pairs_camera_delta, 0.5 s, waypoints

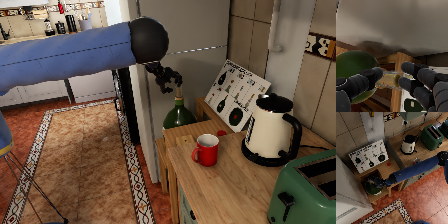R 36 -149 1324, 41 28 87, 69 -72 -9, 29, tips 0 -27 177, 15 26 178, -15 23 177. Base. Camera 716, -6 -86 -50

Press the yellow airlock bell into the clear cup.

position x=+4 y=-19 z=-10 rotation rx=-10.4 ry=-4.0 rz=+2.9 grip=+1 middle middle_x=+0 middle_y=+2 middle_z=+1 | base forward=+0 left=+1 turn_left=+0.0
